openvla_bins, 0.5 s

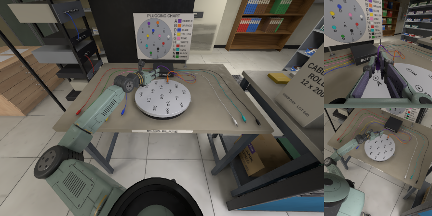R -39 -215 718, 54 -43 73, 84 36 -41, 11. Base. Camera 1302, 0 -70 -71

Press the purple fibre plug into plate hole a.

125 133 135 129 128 128 0 128 128 128
